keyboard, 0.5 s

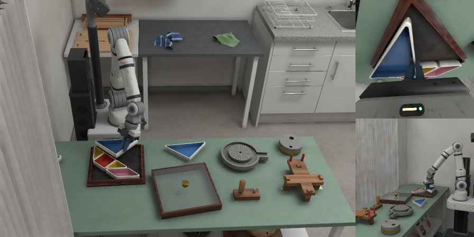R -228 1345 1484, -28 91 -32, 77 1 -63, 5. Base. Camera 1419, 2 61 79, 100 -3 0

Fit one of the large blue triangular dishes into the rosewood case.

> d1 f13 i1 x4
